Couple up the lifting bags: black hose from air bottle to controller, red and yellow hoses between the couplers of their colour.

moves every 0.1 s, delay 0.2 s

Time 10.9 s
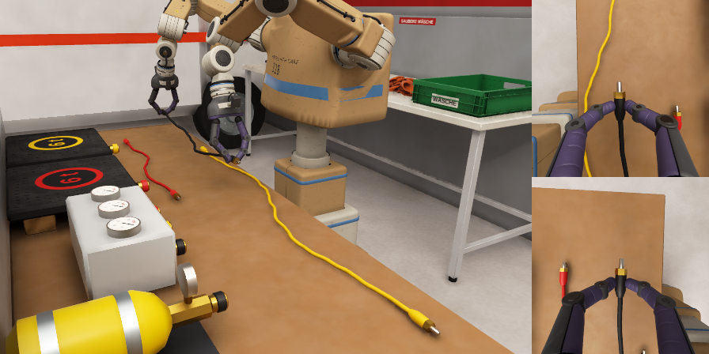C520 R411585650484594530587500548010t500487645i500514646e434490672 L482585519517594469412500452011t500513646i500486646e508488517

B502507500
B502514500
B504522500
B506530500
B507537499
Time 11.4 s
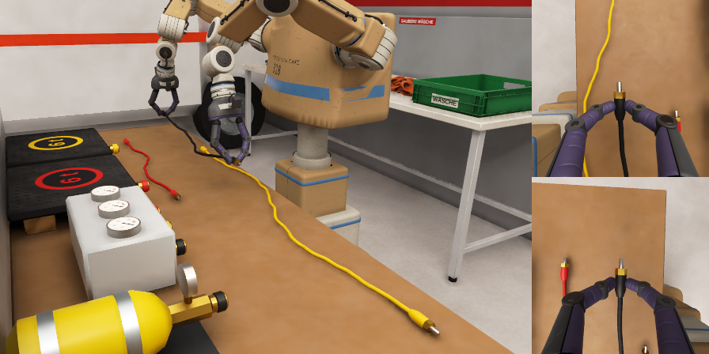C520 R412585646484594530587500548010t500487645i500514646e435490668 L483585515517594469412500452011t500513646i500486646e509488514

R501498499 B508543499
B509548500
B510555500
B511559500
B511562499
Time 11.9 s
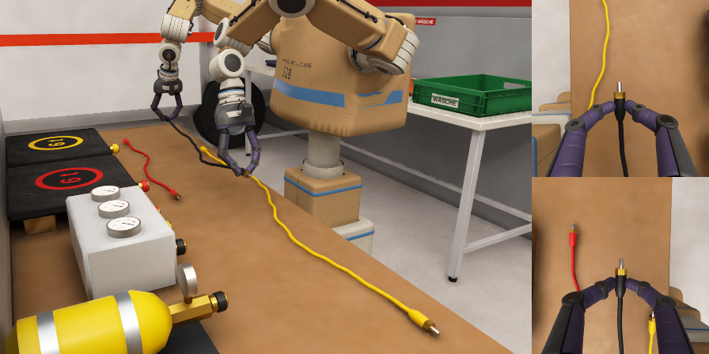C520 R420585623484594530588500548010t500487645i500514646e442490648 L490585493517594469412500452011t500513646i500486646e516488493

B512565499
B512567500
B513569500
B513568499
L501499500 B513569499
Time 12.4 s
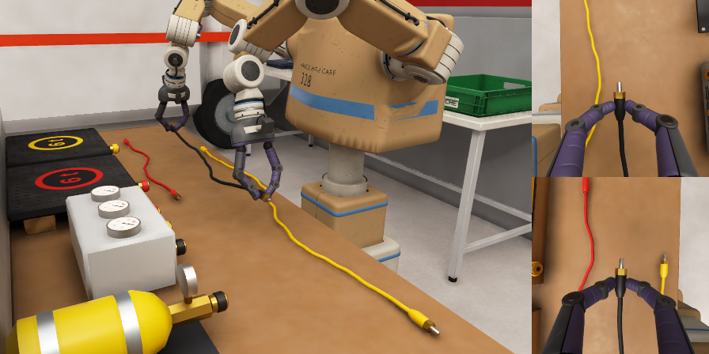C520 R431585589484594530588500548010t500487645i500514646e453490614 L502585458517594469412500452011t500513646i500486646e527488460

B512567500
B512565500
B511561499
B510556499
B510551500
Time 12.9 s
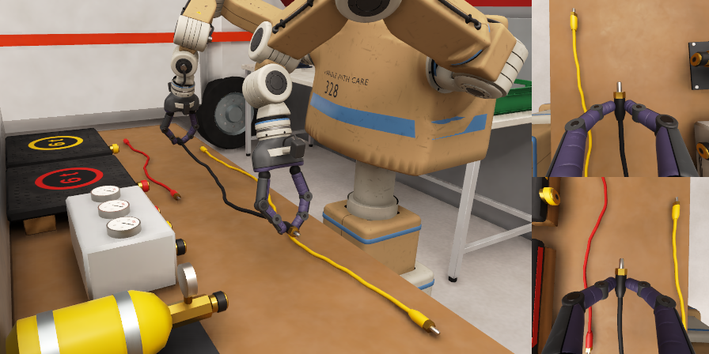C520 R443585553484594530588500548010t500487645i500514646e465490579 L513585422516594469412500452011t500513646i500486646e538488424

B509546500
B507540499
B506533499
B505526500
B503519500
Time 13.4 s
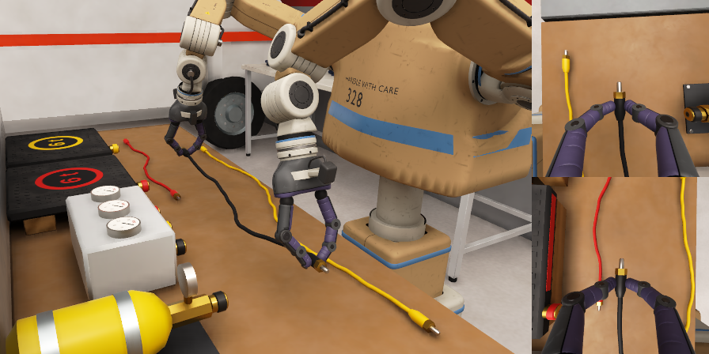C520 R451585529484594530588500548010t500487645i500514646e474490553 L521585397516594469412500453011t500513646i500486646e547488397

B502511500
hold
hold
hold
R503498495500497500500 L500499500500503500500
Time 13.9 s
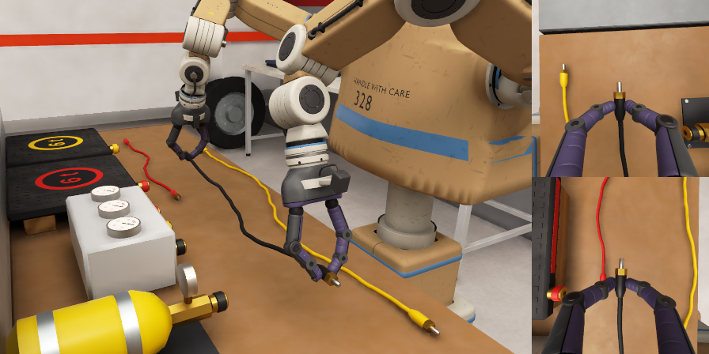C520 R453585522484594530588500548010t500487645i500514646e477490544 L523585391516594469412500453011t500513646i500486646e549488389

R505498487500494500500 L499501500500506500500
R508497478500489500500 L497502500501510500500
R510497472500485499500 L495502502501515500500
R511497467500483499500 L493502502501518500500
R511497466499482499500 L493503502502518500500
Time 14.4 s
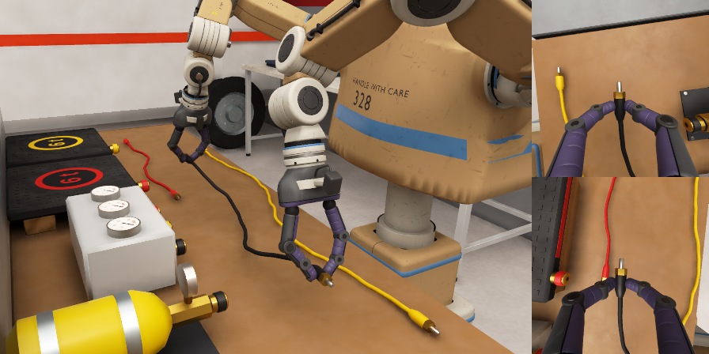C520 R455585515480594528581500559010t500487645i500514646e477489541 L521586391513594468407501464011t500513646i500486646e549488390

R511498465499482499500 L493503502502518500500
R511498465499482499500t500518491i500473486 L493503502501518500500
R511497465499482499500t500521489i500469482 L493503502501518500500
R511497466499482499500t500524487i500465479e506497477 L493503502501518500500t500484493i500526487
R512497466499481499500t500527485i500461475e507497477 L493503502501518501500t500485493i500524488
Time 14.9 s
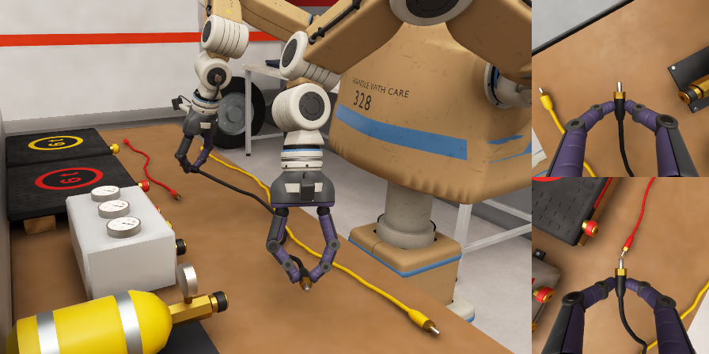C520 R460584498475595520559499581010t500487645i500514646e478488528 L517588393503594467400502495011t500513646i500486646e549488390

R512497467499481499500t500529482i500458470e507499478 L494503503502518500500
R513498467499482499500t500530481i500456468 L495503503502518500500
R514497467499482499500 L495503504501519500500t500482491i500528485
R515497467499481499500 L496503504501519500500t500479489i500532481e501505492
R515498469499482499500 L497502504501518500500t500476487i500536478e502507489
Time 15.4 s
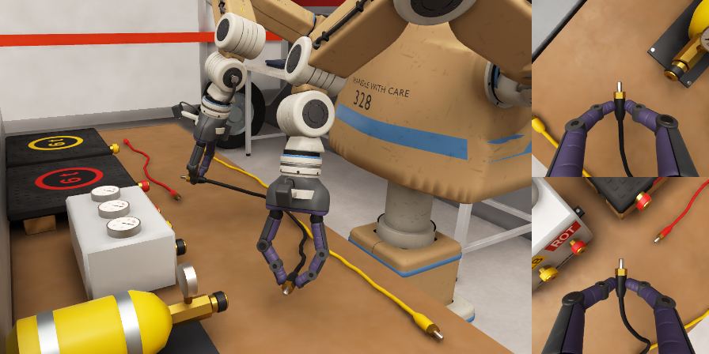C520 R466584477471595509524498597009t500488645i500514646e482487516 L512591394492595471405502532011t500513646i500486646e549488389

R515498468499482499500 L496503504502518500500t500473484i500540473e502505491
R514497468499482499500 L496503504502518500500t500470482i500543469
R515499469499482499500 L496502504501518500500t500469481i500545467
R515502469499482499500 L496503504501518500500t500474485i500539474e502507490
R515511468499482499500 L496503504501518500500t500479490i500532482e502511486
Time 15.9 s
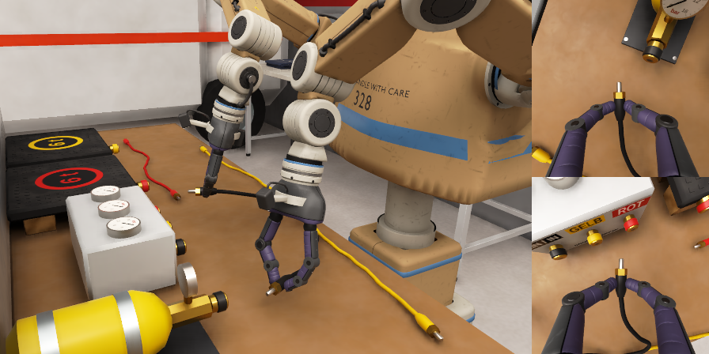C520 R473583460472596499492499600009t500488645i500514646e486487506 L509593396484596477421502561009t500512645i500486646e550489385

R515520468499482499500 L496503504502517500500t500485494i500524488e502513485
R514524471499484499500 L496503503501516500500t500486494i500523489e502513486
R511524476499487500500 L496502503501513500500e502510490
R506517484499491500500 L496500502501508500500
R501508491499496500500 L497499501500504500500
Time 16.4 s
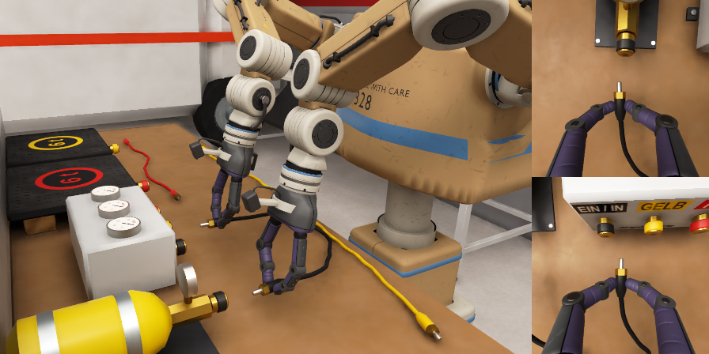C520 R482592441476597489458500591009t500488645i500514646e491493495 L506596398478596485447500585010t500513646i500486646e552494379

R499502497499499500500 L497499500
R499499500t500527484i500458471
Rt500522489i500465479
R500498501500500500500t500516493i500472485
Rt500512495i500477489
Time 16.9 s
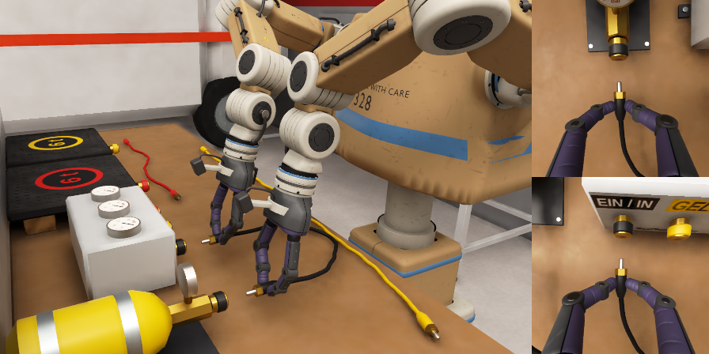C520 R482596437477596487452501588009t500488645i500514646e492498491 L504596398477596487452500588010t500513646i500486646e552495378

hold
Rt500514494
hold
R501499502 L500498501
L500498502
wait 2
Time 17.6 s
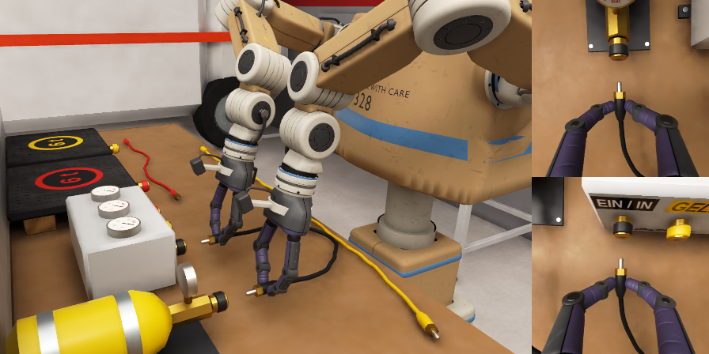C520 R482596437477597487452501588010t500487645i500514646e492498492 L504596398477596487452500587010t500513646i500486646e552495378

hold
R498499499500501500500 L497498499
R494498497 L493498497
R490498496501502500500 L489499495
R488498495 L488499494
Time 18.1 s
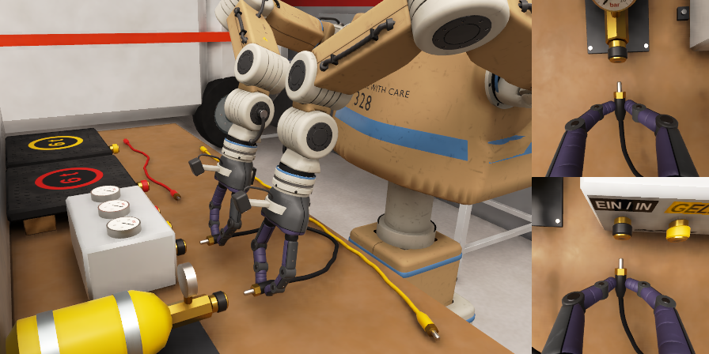C520 R481596437477597487453500588010t500487645i500514646e492498491 L503596398477596487452500588010t500513646i500486646e552495378

R490498495500501500500 L490499494
R493498497 L493499496
R495498498e499507498 L495498498500500501500
R496498498e498509498 L495498499
R496499499 L496498499
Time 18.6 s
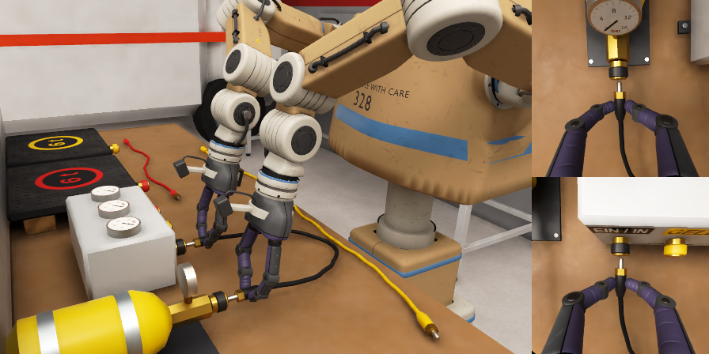C520 R475596434477597489454500589010t500487645i500514646e493500490 L497596394477597487452500588010t500513646i500486646e551497379

R498499500 L498498500
L498498500t500483492i500525487
Rt500518492i500473486 Lt500480490i500530484
R499499501t500521489i500469482 Lt500476487i500534480
Rt500524487i500465478 Lt500474485i500538476
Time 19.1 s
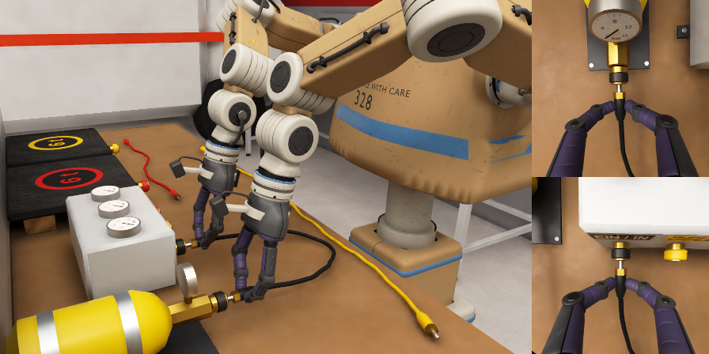C520 R474596433477597488454500589010t500487645i500514646e492502489 L496596394477596487451500587010t500513646i500486646e550497379

Rt500528483i500460472 Lt500470482i500543470
R497498500t500531481i500456468 L498499500t500469480i500544467
R495498499 L496498499t500469481
R494498498t500530482e500508497 L494498498
R492498497e499509498 L493498497
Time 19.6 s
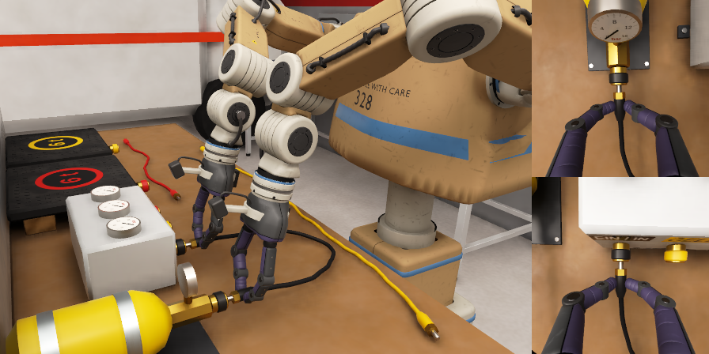C520 R474596433478597489454500589009t500488645i500513645e492502489 L495596394477596487452500587009t500512645i500486646e550497379

R492499498e500506498 L493498497
R491498497e502503497 L492498497
R490498496e501504498 L491499496
R488498496 L489498495
R488499496t500530481i500457469 Lt500469480i500544469
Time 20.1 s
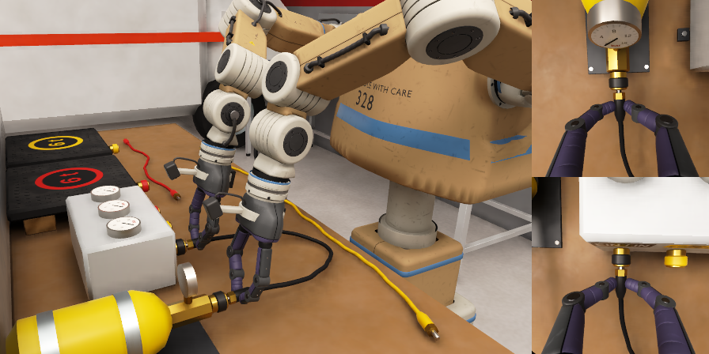C520 R472596432478597489454500589009t500488645i500513645e492505489 L494596393477597488452500588009t500512645i500486646e549498380

L493499497
R494498499 L495498498
R497498501 L498498500
R500498502 L501498501
R502498504 L504498503
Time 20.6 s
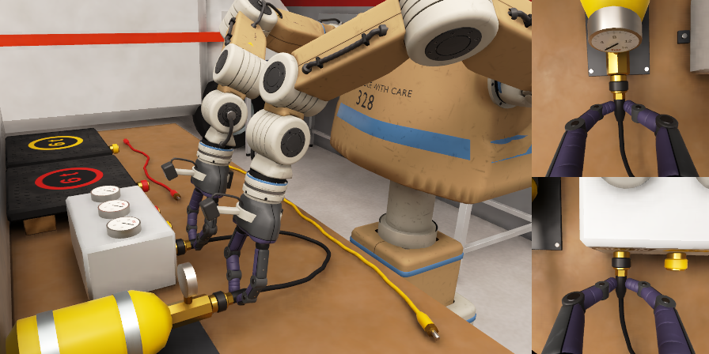C520 R472596432478597489454500589009t500488645i500514645e492505488 L493596392477597488452500588009t500512645i500486646e549499380

R503498504 L504498503
Lt500470481i500543470
Lt500470482i500542471
Lt500469480i500544468
R502498502 L502498502500500500500
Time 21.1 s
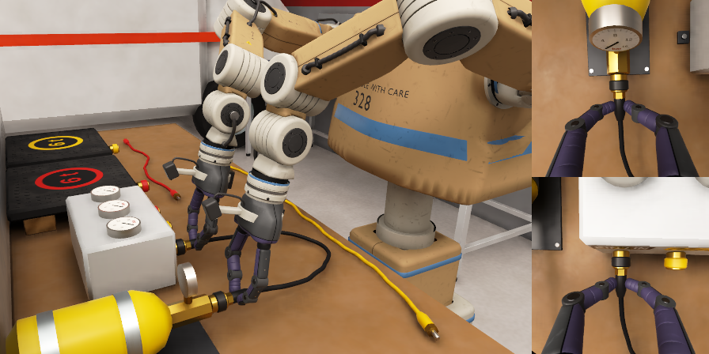C520 R472596432477597488454500589009t500488645i500513645e491504489 L493596392476596487451500587009t500512645i500486646e550498379

hold
hold
L502498502
Rt500529482i500458471 L502498502500500500500t500470482i500542471
Rt500515493i500477489 Lt500485493i500523489
Rt500499500i500500501 Lt500501500i500500501
Rt500498500i500502500 Lt500502500i500498500
Rt500498500i500503500 Lt500503500i500497500
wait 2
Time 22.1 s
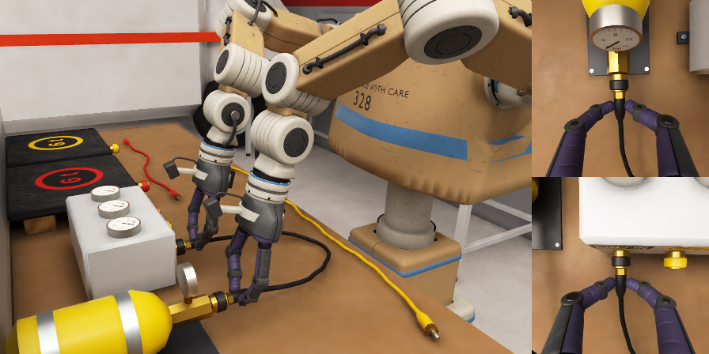C520 R472596432477597488454500589013t500485645i500515647e492504489 L493596393476596487451500587014t500514646i500484647e550498379

hold
hold
R502495502t500495500i500504500 L503495502t500505500i500496500
R504489504t500494500 L506489503500500499500t500506500i500495500
R507480506500501500500t500494501i500504501 L508480504i500496500
R509473509500502500500t500497501 L511473505500498500500
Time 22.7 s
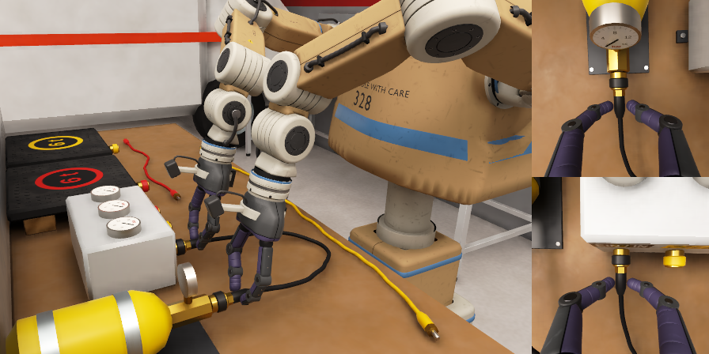C520 R473595432477597488454500589020t500482645i500519646e492504489 L494595393476596487451500587021t500518645i500481646e550497379

R506475513500506500500t500494500i500506500 L511474505500494500500t500505500i500495500
R502482518501510500500t500495500 L509482503499490500500
R497491521501514500500 L506491502499486500500
R494497524501516501500 L506497501499483499500
R493499526501518501500 L506499500499481499500
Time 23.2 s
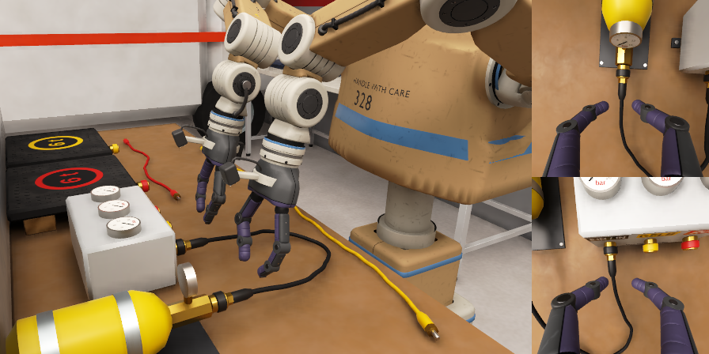C520 R475584439475597491465500594035t500474646i500525646e490495494 L499584395477596484442500581035t500526646i500475646e554489379

R492500526500519501500e496495508 L506500500499481500500
R493500526500518501500e498493507 L506500500499482500500
R493499526501518501500e497496507 L507499499499481500500
R492500525501518501500e498497506 L506499500499481500500
R492500525501518501500e498497506 L506500500499481500500
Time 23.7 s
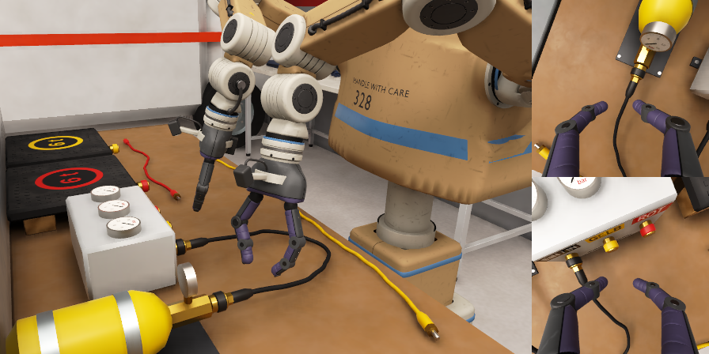C520 R470584453472596500498499600036t500473646i500526646e487493500 L502584394485596476417501556036t500526646i500474646e551490383

R493500525501518501500e496499507 L506500499498482500500
R492499525501519501500 L506500499498482500500e494502510
R492499526501518501500 L506500500499482500500e495499512
R493500525501517501500e497498508 L506499499499482501500e496499511
R493500525501518501500e498497507 L506499499499482501500e496502509
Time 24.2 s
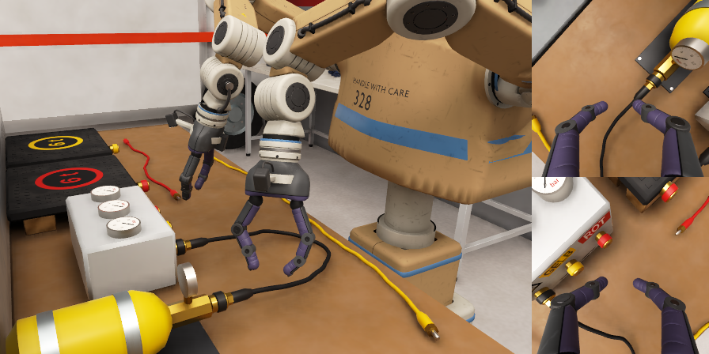C520 R465585467473595512533498594036t500473646i500526646e485491504 L505585393495595471403502524036t500526646i500474646e548492387

R493499525500518502500e495500509 L506499499499481500500e496501510
R493500525500518501500 L506500499499481500500e495501511
R492500525501518501500 L506500499499482500500
R492500525501518501500 L507500499499482500500e496504507
R493499524501518501500e498498508 L507500498499482500500e496502509
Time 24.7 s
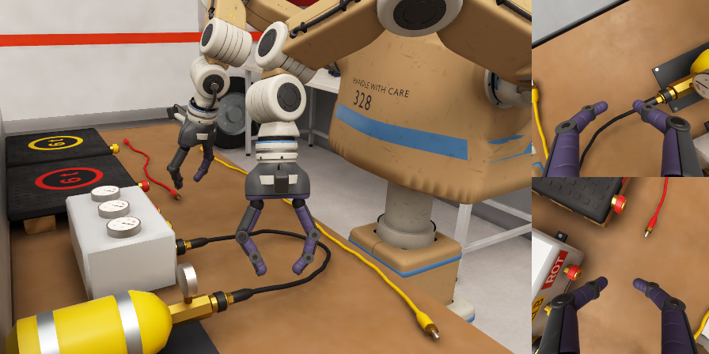C520 R460585481476595521563499578036t500473646i500526646e482491511 L508585393505595469401501488036t500526646i500474646e546491393

R493499524501518501500e499496507 L506499498499482500500
R493499523501517501500 L506499498499483500500
R494499519500513501500 L505500499499486500500
R497499513500509501500 L504500500499490500500
R499499507500505501500
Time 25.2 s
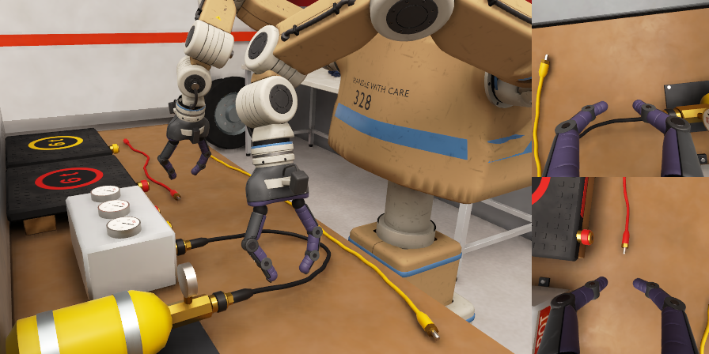C520 R456586494483594529585499553036t500473646i500526646e480490517 L511585392515594470410501456036t500526646i500474646e545492395

R501499502501502500500 L503499499500498500500
hold
hold
hold
hold
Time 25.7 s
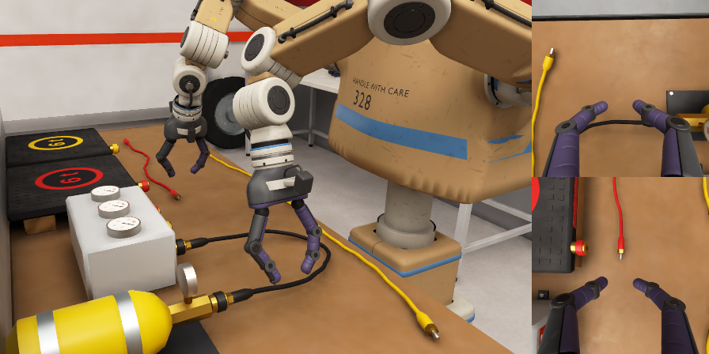C520 R455586496485594530588499547036t500473646i500526646e479491519 L512586391517594471414500449036t500526646i500474646e544494395

hold
B500496500
B500489500
B500481500
L500498503 B500473500
B500466501
B500461501
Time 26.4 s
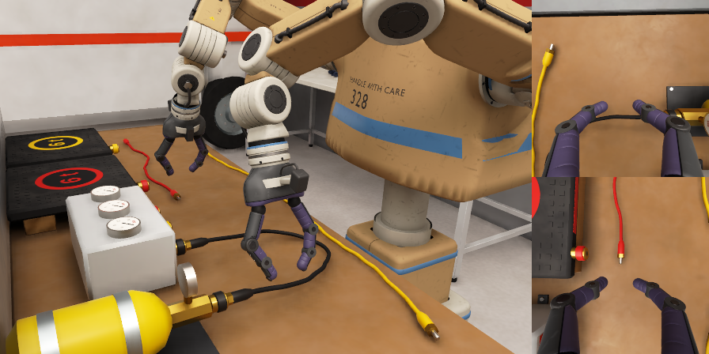C520 R453586500484594531588499547036t500473646i500526646e477491523 L510586395517594471414500449036t500526646i500474646e542494399

B500455500
B500449500
B500444501
B500440501
B500436501
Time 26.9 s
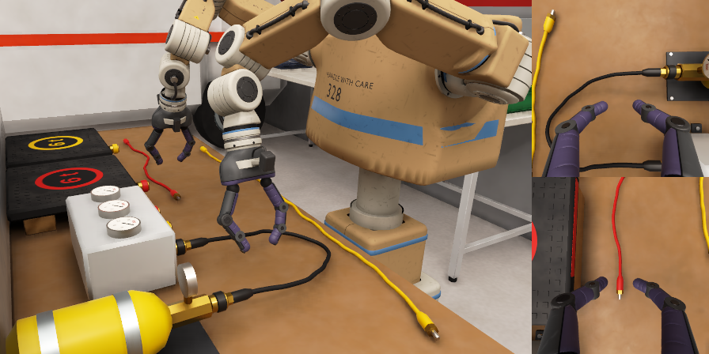C520 R442586520484594531588499547036t500473646i500526646e466491543 L499586416517594471414500449036t500526646i500474646e531494420

B500433501
B500430500
B500430500
B499430501
B499429501
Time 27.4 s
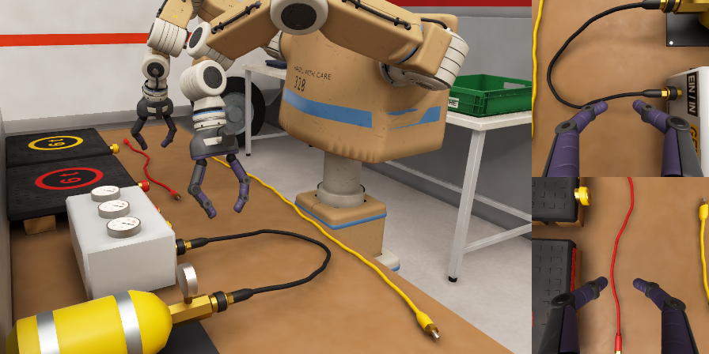C520 R426586548484594530588499547036t500473646i500526646e448491574 L483586444518594471414500449036t500526646i500474646e514494451

R502498501 B500432501
B500434501
B500435500
B500439500
B500445501
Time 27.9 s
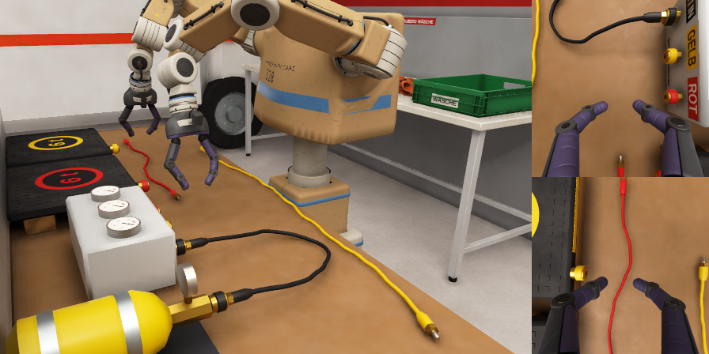C520 R406586585484594530588499548036t500473646i500526646e430491607 L464586480518594471414500448036t500526646i500474646e497494484

B500449501
B500455500
B500461500
B499468501
B499475501
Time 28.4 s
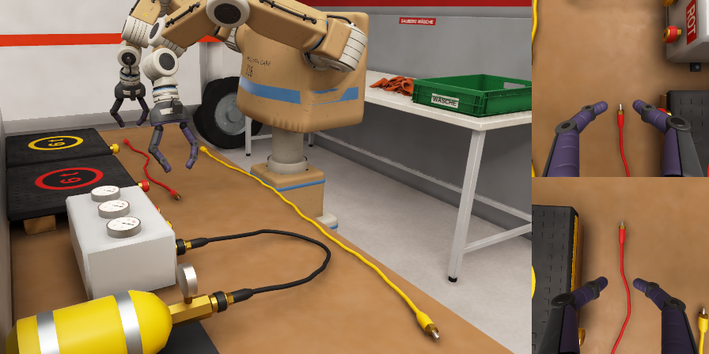C520 R392586611484594530588499548036t500473646i500526646e416491633 L450586506518594471414500448036t500526646i500474646e482494510

B500482500
B500489500
hold
hold
hold
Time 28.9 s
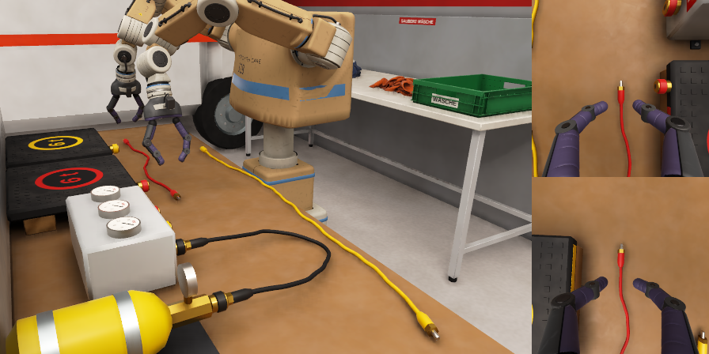C520 R386586622484594530588499548036t500473646i500526646e410491644 L444586517518594471414500448036t500526646i500474646e477494521

hold
hold
hold
hold
R500505504t500502500i500497500 L502506500t500498500i500502500
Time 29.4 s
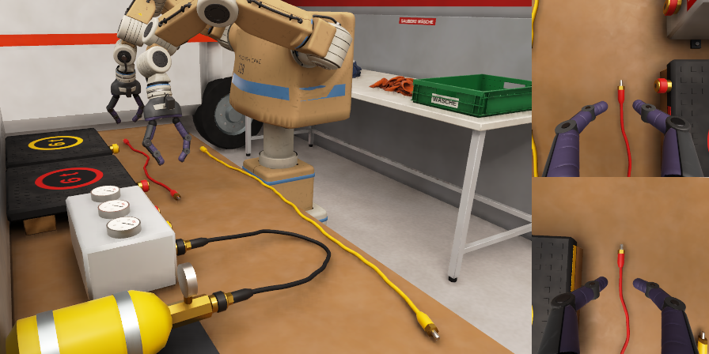C520 R386586622484594530588499548036t500473646i500526646e410491644 L444586518518594471414500448036t500526646i500474646e477494522

R497514509t500507499i500490498 L502514500500501500500t500494499i500510498
R494524514t500502500i500498500 L501524499500502500500t500498500i500502500
R492531518t500508498i500488497 L501531499500502501500t500492498i500513496
R493529516t500500501i500500501 L503530498499502501500t500501501i500499501
R496523512499500501500t500499501i500502501 L504523497t500494499i500509498
